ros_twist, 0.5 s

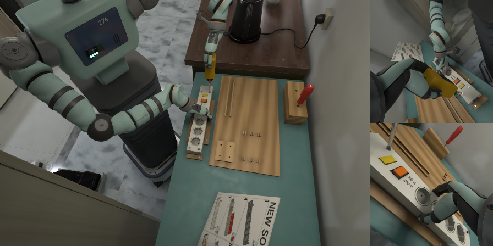R 380 162 39, -1 -1 -100, 81 58 -1, 54, tips 13 7 105, 18 74 105, 4 74 105. L 311 292 244, 0 0 -100, -52 86 0, 37, tips 10 -14 104, 19 -65 105, 4 -63 105. Base. Camera 731 -160 819, -42 28 -86, 68 73 -9

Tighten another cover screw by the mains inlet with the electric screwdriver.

right_twist: {linear: {x: 0.000, y: 0.000, z: 0.000}, angular: {x: 0.00, y: 0.00, z: 0.00}}
right_gripper: {position: 0.040}
right_thumb: {thumb_x: 0.000, thumb_y: 0.000, thumb_z: 0.000}
right_index: {index_x: 0.000, index_y: 0.000, index_z: 0.000}
right_middle: {middle_x: 0.000, middle_y: 0.000, middle_z: 0.000}
left_twist: {linear: {x: 0.000, y: 0.001, z: -0.009}, angular: {x: -0.01, y: 0.00, z: -0.02}}
left_gripper: {position: 0.022}
left_thumb: {thumb_x: 0.003, thumb_y: 0.000, thumb_z: 0.000}
left_index: {index_x: 0.000, index_y: 0.000, index_z: 0.000}
left_middle: {middle_x: 0.000, middle_y: 0.000, middle_z: 0.000}
cmd_vel: {linear: {x: 0.000, y: 0.000}, angular: {z: 0.000}}
